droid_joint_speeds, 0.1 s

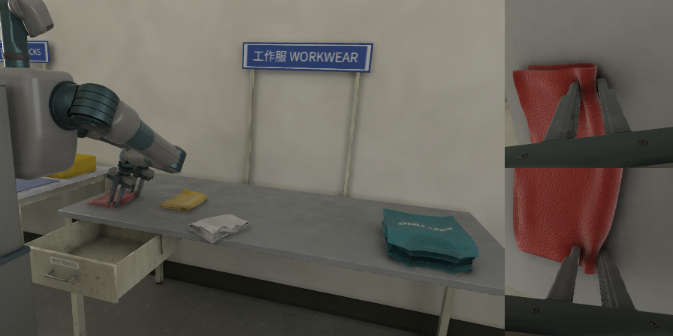R joints 61 7 -83 76 -110 67 64, 600 131 820, -1 36 -93, 3 -93 -36, 26. L joints 78 0 -116 38 83 -74 -131, 772 136 821, 8 36 -93, 7 -93 -35, 26. Torso joints 796. Base. Camera -726 -924 1375, 94 27 -22, 28 -96 5

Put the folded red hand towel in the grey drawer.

[-0.08, 0.06, 0.09, -0.02, 0.15, -0.13, -0.16, 0.84, -0.09, -0.19, -0.07, -0.36, -0.06, -0.12, -0.10, 0.84, 0.000, 0.000, 0.000, 0.00]
